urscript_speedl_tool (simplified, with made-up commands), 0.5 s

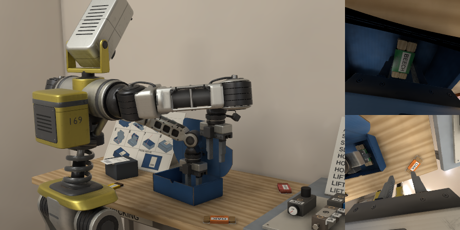R 141 415 1539, 0 100 0, 66 0 -76, 44. L 69 598 1726, 0 100 0, 66 0 -75, 45. Base. Camera 617, 0 17 99, 100 2 0

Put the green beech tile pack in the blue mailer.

right: speedl(in_tool([0.000, 0.000, 0.001, 0.00, 0.00, 0.00]), a=5)
right: rq_move(152)
left: speedl(in_tool([0.000, 0.000, 0.004, 0.00, 0.00, 0.00]), a=5)
left: rq_move(111)
set_base([0.000, 0.000, 0.000])
